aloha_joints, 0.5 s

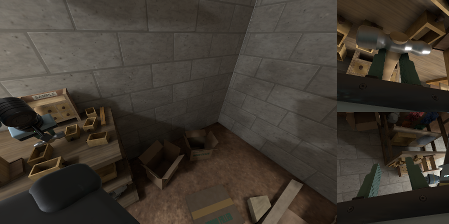R joints 102 71 -54 84 133 -100 -70, 469 -379 1098, -6 76 -64, -100 -8 1, 44. L joints 102 127 -85 121 64 -71 79, 216 700 954, 13 48 -87, -98 22 -2, 25. Torso joints 408. Base. Head 31 35. Camera 189 46 1331, 71 42 -57, 51 -86 0
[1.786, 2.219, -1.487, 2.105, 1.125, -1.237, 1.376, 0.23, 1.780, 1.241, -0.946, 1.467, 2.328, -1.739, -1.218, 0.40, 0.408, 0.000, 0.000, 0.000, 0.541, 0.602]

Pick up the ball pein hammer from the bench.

[1.781, 2.244, -1.465, 2.167, 1.123, -1.262, 1.406, 0.00, 1.779, 1.243, -0.946, 1.466, 2.328, -1.740, -1.220, 0.40, 0.408, 0.000, 0.000, 0.000, 0.540, 0.602]
